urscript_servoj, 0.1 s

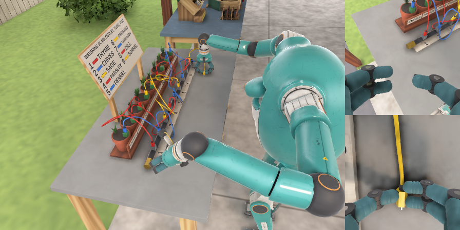R joints 33 55 -3 77 53 -102 172, 457 -511 2, 0 -1 -100, -99 -15 0, 6, tips 0 -13 129, 12 9 130, -12 11 130. L joints -22 94 40 110 -68 58 -111, 430 421 252, 54 -37 -76, -57 -82 0, 26, tips 0 22 130, 12 -21 131, -12 -21 131. Torso joints 475. Base. Camera 198 961 933, 25 -72 -65, -96 -26 -8
servoj([0.5764, 0.9596, -0.0450, 1.3428, 0.9281, -1.7743, 2.9987]) # right
rq_move(243) # right
set_thumb([0.000, -0.013, 0.129]) # right
set_index([0.012, 0.009, 0.130]) # right
set_middle([-0.012, 0.011, 0.130]) # right
servoj([-0.3761, 1.6444, 0.7010, 1.9117, -1.1874, 1.0174, -1.9371]) # left
rq_move(203) # left
set_thumb([0.000, 0.022, 0.130]) # left
set_index([0.012, -0.021, 0.131]) # left
set_middle([-0.012, -0.021, 0.131]) # left
set_torso([0.475])
set_base([0.000, 0.000, 0.0000])

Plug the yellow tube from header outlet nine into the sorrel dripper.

servoj([0.5702, 0.9798, -0.0165, 1.3965, 0.9506, -1.7933, 2.9874]) # right
rq_move(255) # right
set_thumb([0.000, 0.005, 0.117]) # right
set_index([0.012, -0.005, 0.121]) # right
set_middle([-0.012, -0.006, 0.121]) # right
servoj([-0.3763, 1.6427, 0.7028, 1.9121, -1.1880, 1.0189, -1.9372]) # left
set_thumb([0.000, 0.023, 0.129]) # left
